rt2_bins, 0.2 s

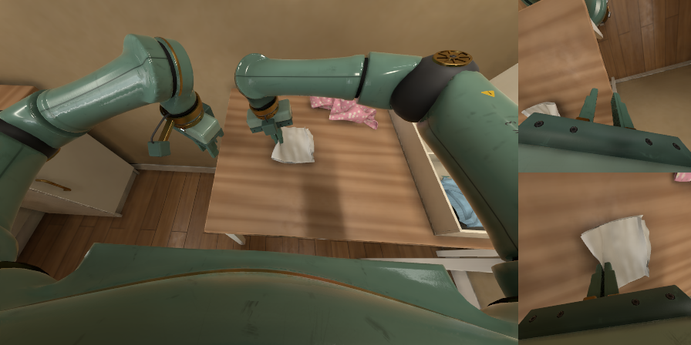R 497 -37 33, -1 -34 -94, 3 -94 34, 3. L 405 144 99, 5 -5 -100, 50 86 -2, 26. Base. Head 3 64. Camera 168 4 460, 44 3 -90, 6 -100 0

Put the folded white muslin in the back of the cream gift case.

0 129 123 144 119 125 128 255 128 128 128 128 128 128 195 128 128 128 128 128
